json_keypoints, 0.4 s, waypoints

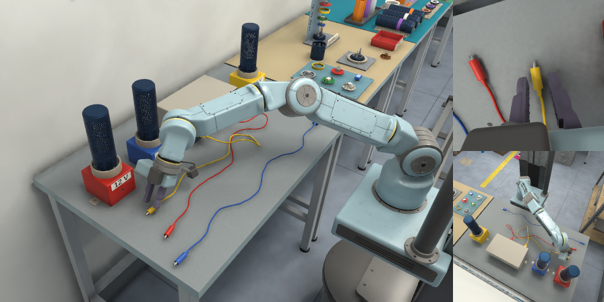R 525 596 34, 0 50 -86, 100 -1 0, 23. Camera -22 1079 773, 45 -64 -63, -81 -59 3
{"arm": {"points": [524.3, 536.1, 137.4, 503.2, 596.6, 33.7, 545.9, 596.3, 33.6]}}

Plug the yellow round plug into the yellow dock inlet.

{"arm": {"points": [525.0, 537.0, 120.1, 515.3, 597.5, 16.5, 535.3, 597.4, 16.5]}}
